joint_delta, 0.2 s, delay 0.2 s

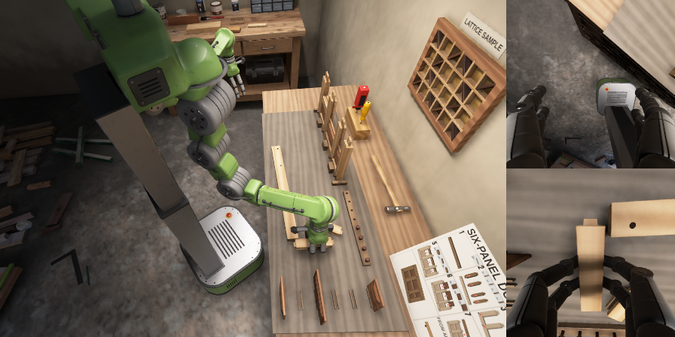R joints 61 -12 21 92 135 126 17, 243 -493 50, -1 -2 -100, 54 84 -2, 23, tips 19 -19 146, 18 20 146, -18 19 146, -18 -19 145. L joints 19 -33 89 56 60 -148 131, 426 314 230, 0 0 -100, 0 -100 0, 126, tips 18 74 147, 18 -74 147, -18 -74 147, -18 74 147. Torso joints 815. Base. Camera -100 -702 989, 31 54 -78, 81 -58 -8

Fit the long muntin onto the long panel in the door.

R332442569537323556385485t500523490i500468484m500468484r500531485 B500500500
